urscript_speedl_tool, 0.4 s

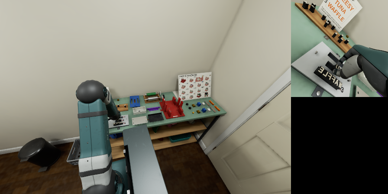R -253 758 544, 2 100 0, -19 0 98, 4, tips 15 33 124, 15 61 125, 6 44 70. Base. Head -105 41. Camera 797, 0 66 75, 100 0 0

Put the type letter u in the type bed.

speedl(in_tool([-0.011, -0.001, 0.003, -0.01, -0.01, 0.00]), a=5)
rq_move(254)
set_thumb([0.000, 0.000, 0.000])
set_index([0.000, 0.000, 0.000])
set_middle([0.000, 0.000, 0.000])
set_base([0.000, 0.000, 0.000])
set_head([0.00, 0.00])
